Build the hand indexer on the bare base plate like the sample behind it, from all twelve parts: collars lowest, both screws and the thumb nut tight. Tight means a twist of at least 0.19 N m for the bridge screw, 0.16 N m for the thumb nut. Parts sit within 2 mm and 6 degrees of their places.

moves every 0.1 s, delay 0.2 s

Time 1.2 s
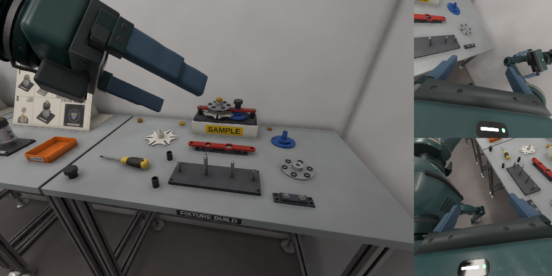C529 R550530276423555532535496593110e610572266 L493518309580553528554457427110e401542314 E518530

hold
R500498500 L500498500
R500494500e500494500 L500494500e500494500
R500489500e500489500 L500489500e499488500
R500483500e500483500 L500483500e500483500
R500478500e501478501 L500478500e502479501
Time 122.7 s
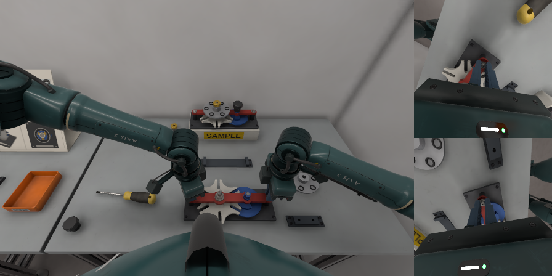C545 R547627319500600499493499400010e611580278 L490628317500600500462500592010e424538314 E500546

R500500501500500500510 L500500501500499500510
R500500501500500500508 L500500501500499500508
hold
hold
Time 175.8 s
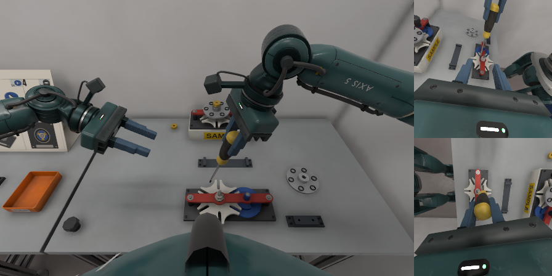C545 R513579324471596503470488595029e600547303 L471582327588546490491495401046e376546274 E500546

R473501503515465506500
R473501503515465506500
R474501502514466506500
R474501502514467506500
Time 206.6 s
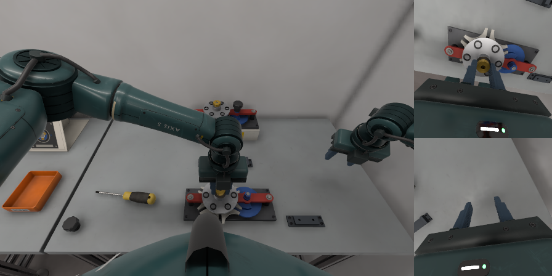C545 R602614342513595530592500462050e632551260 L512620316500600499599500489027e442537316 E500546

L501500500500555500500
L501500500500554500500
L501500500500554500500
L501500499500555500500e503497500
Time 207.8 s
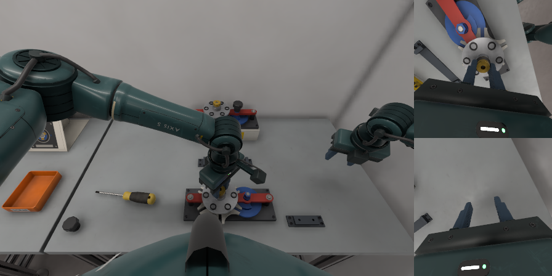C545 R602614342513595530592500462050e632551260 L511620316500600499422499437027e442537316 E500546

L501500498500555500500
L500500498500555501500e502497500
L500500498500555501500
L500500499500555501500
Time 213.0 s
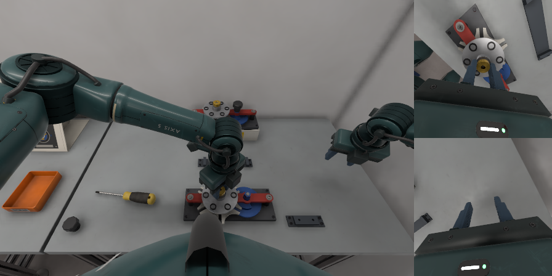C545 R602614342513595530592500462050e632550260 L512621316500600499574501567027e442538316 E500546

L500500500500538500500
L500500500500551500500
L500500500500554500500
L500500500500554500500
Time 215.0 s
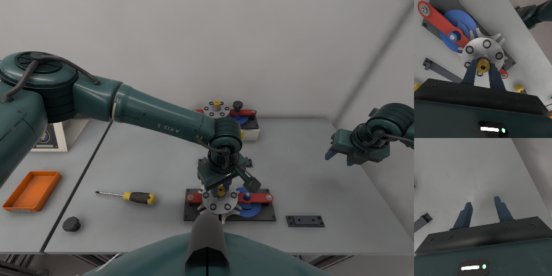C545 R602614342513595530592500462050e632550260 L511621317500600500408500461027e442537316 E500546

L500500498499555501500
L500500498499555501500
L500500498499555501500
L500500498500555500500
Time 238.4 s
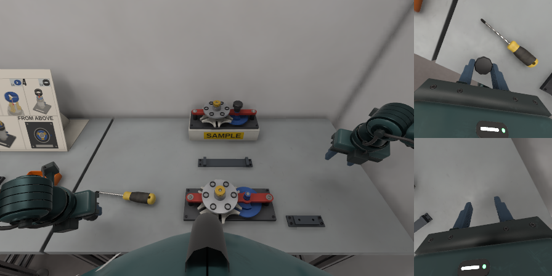C545 R602614342513595530592500462050e633550260 L429624304494596528598500521036e369543255 E500546

L557491508500522499500
L557490508500523499500
L557490508500523500500e536497550
L557490508500523500500e542494548
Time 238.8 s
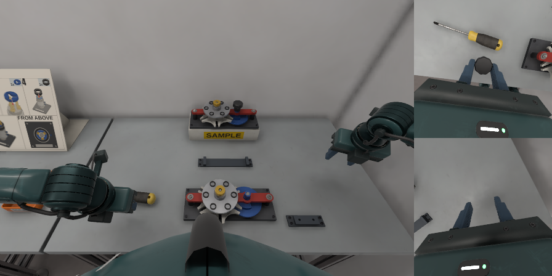C545 R602613342513595530592500462050e632550260 L452619307503596528599500489036e378544278 E500546

L557490508500522500500
L556491507500522499500
L557490507500523499500
L557490507500523500500e544494528
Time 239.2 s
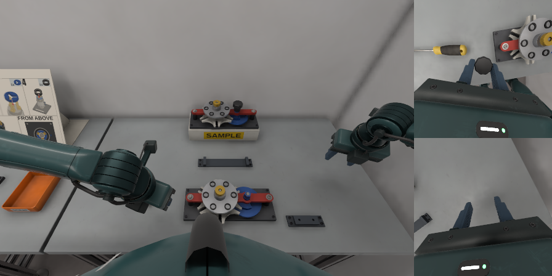C545 R602614342513595530592500462050e632550260 L476616310512596526591501458036e395543298 E500546

L556490507500523500500e546492524
L556490506500523500500e545492520
L556490506500522499500e545494516
L555490506500522499500e545495513
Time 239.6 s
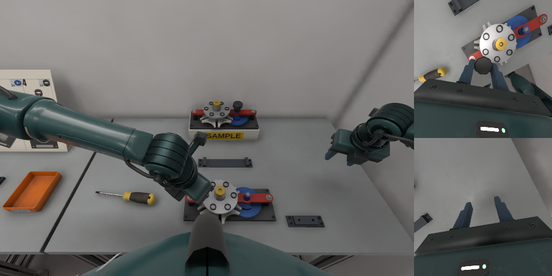C545 R602614342513594530592500462050e632550260 L499612312519596520571500430036e414541310 E500546

L554491506500522499500
L549499506500521500500
L542509505501519500500
L526517503501512500500
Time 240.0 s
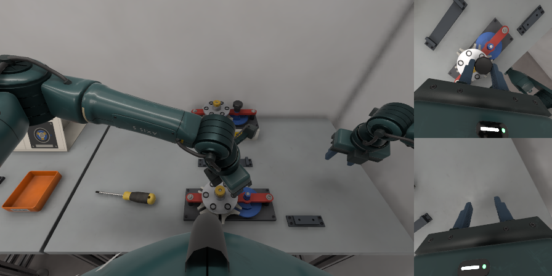C545 R602614342513595530592500462050e632550260 L522608314525596513546500411036e433538315 E500546

L511520501
L502516501500500499500
L500509501
hold
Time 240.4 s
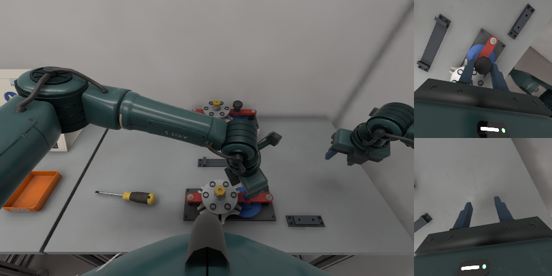C545 R602614342513595530592500462050e632550260 L532615315526596509533500405036e444543316 E500546

L500501500
hold
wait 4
L499505501
L498509502500499500500
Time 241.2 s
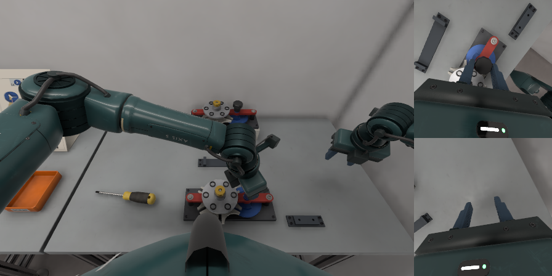C545 R602614342513595530592500462050e632550260 L532616316527596509533500406036e444545316 E500546

L498510501
L499506501
L500504500
hold
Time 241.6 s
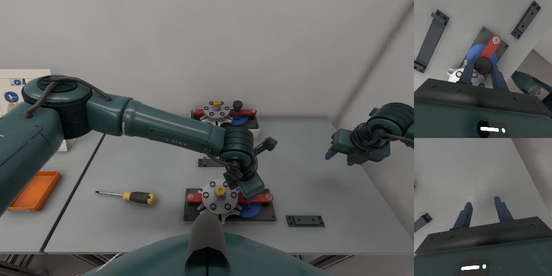C545 R602614342513595530592500462050e632550260 L531619316527596510534500406036e444546316 E500546

hold
L499503500
L498503500
L498503499500498501500
L499503498500497501500
L500503498500502501500
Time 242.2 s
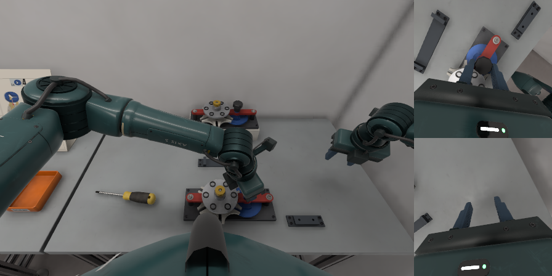C545 R602614342513594530592500462050e632550260 L531619316528596510534500406036e444546316 E500546

L501503499499507501500
L502503500499502501500
L502503501499495501500
L501503502500495500500
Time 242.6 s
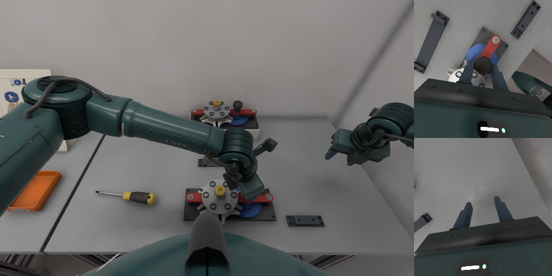C545 R602613342513594530592500462050e633550260 L531619316527596510532500405036e444546316 E500546

L499503503500500500500
L497503502500504500500
L496503502500505500500
L497500500501499500500
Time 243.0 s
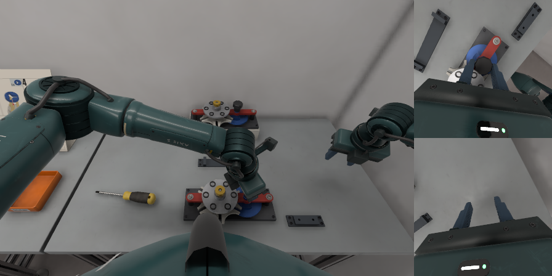C545 R602613342513594530592500462050e632550261 L532619316527596510535500406036e444547316 E500546

L497500498501493501500
L498500498500497501500
L500500498500503501500
L500500499
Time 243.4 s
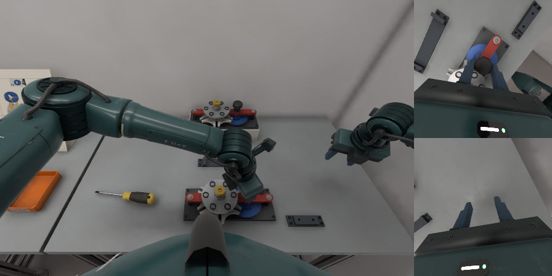C545 R602614342513595530592500462050e632550260 L531620316527596511536500407036e444547316 E500546

L500500500
L499500501499499501500
hold
L500500500500500500500
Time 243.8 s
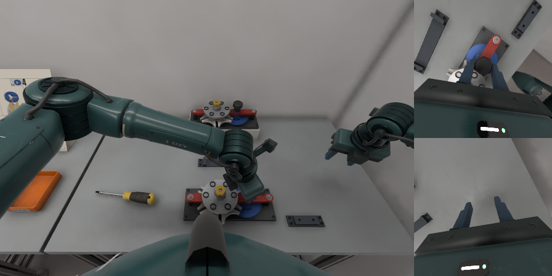C545 R602613342513594530592500462050e632550260 L531620316527596510533500406036e444547316 E500546

hold
hold
L500504500e501499500
L500508500e502501500
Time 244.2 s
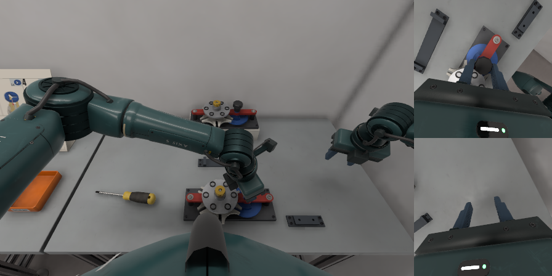C545 R602613342513594530592500462050e632550260 L531620316527596510534500406036e444547316 E500546

L500508500
L500506500
L500503500
hold
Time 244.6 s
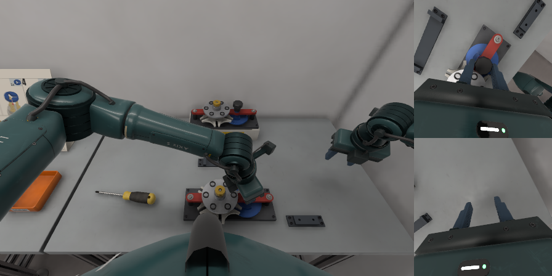C545 R602613342513595530592500462050e632550260 L531623316527596510534500406036e445547316 E500546

hold
L499501500500500500510
hold
L500500500
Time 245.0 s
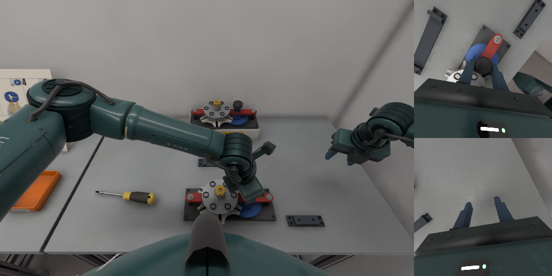C545 R602613342513594530592500462050e632550260 L531623316527596510534500406037e445548316 E500546

L500497500
L498486501
L494476502500498500513
L480475506500492500500
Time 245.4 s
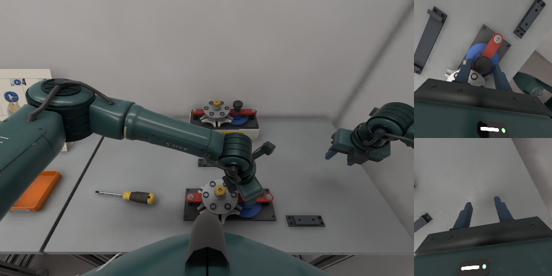C545 R602613342513595530592500462050e632550260 L531622316527596510534500406046e444548316 E500546

L464480511500485500500
L452488514500480500500
L446493515500478500500
L443496516500477500500e452491488
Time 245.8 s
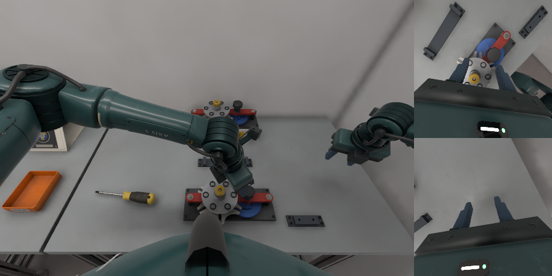C545 R602613342513595530592500462050e632550260 L521613319525596514547500412059e436542316 E500546

L443496517500478500500
L443496516500478500500
L442496516501477500500
L443496516501477500500
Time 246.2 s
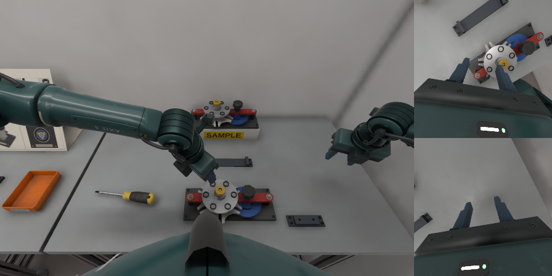C545 R602613342513595530592500462050e632550260 L497611326520596521573500431059e416538311 E500546

L443496516500478500500e461494474
L442496516500478500500e465493473
L442496515500478500500
L442496515501478500500
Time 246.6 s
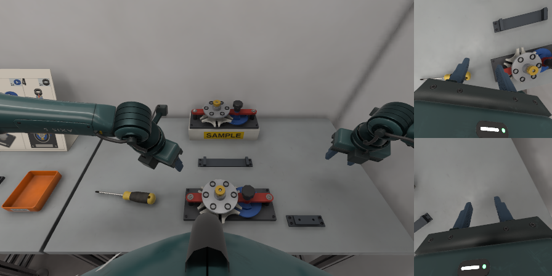C545 R602613342513594530592500462050e632550260 L474609333513595528591500458059e398538301 E500546

L442496515501477500500
L445497514500477500500
L451502513500478500500
L465512509500486500500e492503488
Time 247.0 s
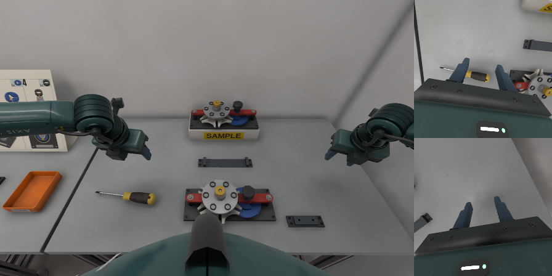C545 R602614342513595530592500462050e632550260 L450608340503595531599500490059e385537289 E500546

L481520505500494501500e497504496
L493516501e499503500
hold
hold
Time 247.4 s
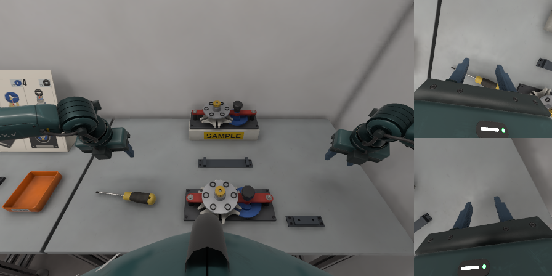C545 R602614342513595530592500462050e633550260 L437613343498595531600500507059e381538283 E500546

hold
hold
hold
hold
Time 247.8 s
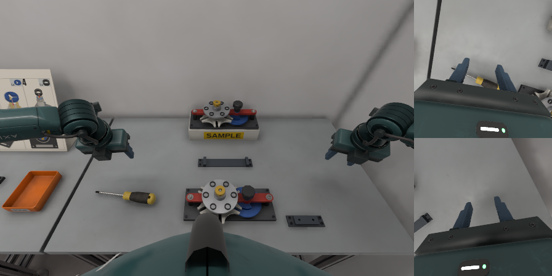C545 R602614342513594530592500462050e632550260 L437613343498595531600500507059e381539283 E500546

hold
hold
hold
hold
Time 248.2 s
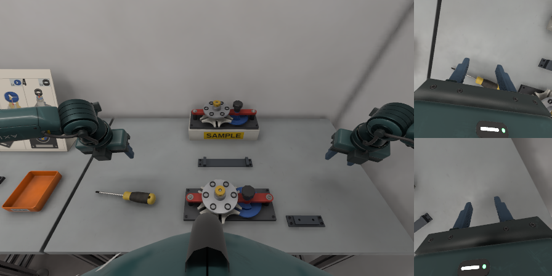C545 R602614342513594530592500462050e632550260 L437613343498595531600500507059e381539283 E500546

hold
hold
hold
hold
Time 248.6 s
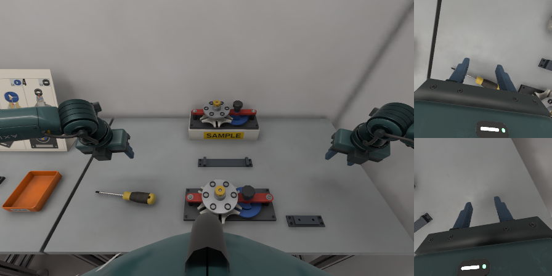C545 R602614342513595530592500462050e632550260 L437613343498595531600500507059e381539283 E500546

done
